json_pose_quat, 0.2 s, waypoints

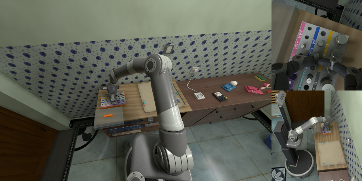R 496 451 916, -18 32 -93, 87 49 0, 7, tips 0 -17 158, 30 118 163, 0 13 160, -30 119 162. Base. Camera 16 162 1652, 62 4 -78, 7 -100 0
{"arm": {"position": [0.496, 0.451, 0.916], "rotation": [0.164, -0.496, -0.847, -0.095], "gripper": 0.007, "thumb": [0.000, -0.017, 0.158], "index": [0.030, 0.118, 0.163], "middle": [0.000, 0.013, 0.160], "ring": [-0.030, 0.119, 0.162]}, "base": [0.000, 0.000, 0.000]}

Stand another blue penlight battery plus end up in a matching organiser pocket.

{"arm": {"position": [0.495, 0.452, 0.909], "rotation": [0.110, -0.498, -0.858, -0.064], "gripper": 0.003, "thumb": [0.000, -0.015, 0.157], "middle": [0.000, 0.011, 0.159], "ring": [-0.030, 0.121, 0.161]}}
